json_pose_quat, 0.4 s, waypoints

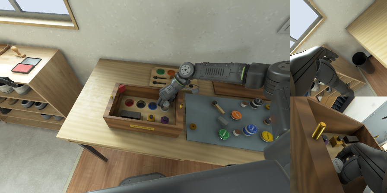R 460 -167 933, 0 0 -100, -29 96 0, 33, tips 13 17 104, 20 63 105, 5 63 105, -8 35 47, -18 35 43. L 500 480 1091, 0 0 -100, -97 26 0, 81, tips 13 10 103, 18 -89 104, 3 -90 105, -11 -90 102, -24 -88 86. Base. Head -9 54. Camera 126 -10 1494, 57 -9 -81, -15 -99 0
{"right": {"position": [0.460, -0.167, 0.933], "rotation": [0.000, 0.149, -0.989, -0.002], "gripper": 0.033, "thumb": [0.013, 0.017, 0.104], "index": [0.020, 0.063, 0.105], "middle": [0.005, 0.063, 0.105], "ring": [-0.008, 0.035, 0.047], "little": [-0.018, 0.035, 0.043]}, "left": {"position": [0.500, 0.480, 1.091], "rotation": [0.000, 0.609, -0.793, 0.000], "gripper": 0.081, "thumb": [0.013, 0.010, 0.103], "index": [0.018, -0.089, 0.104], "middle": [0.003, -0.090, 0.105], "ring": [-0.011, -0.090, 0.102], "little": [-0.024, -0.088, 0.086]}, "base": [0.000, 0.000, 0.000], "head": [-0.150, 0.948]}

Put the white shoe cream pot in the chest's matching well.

{"right": {"position": [0.460, -0.167, 0.927], "gripper": 0.019, "thumb": [0.015, 0.035, 0.100], "index": [0.019, 0.053, 0.104], "middle": [0.005, 0.054, 0.103], "ring": [-0.008, 0.035, 0.048]}, "head": [-0.147, 0.947]}
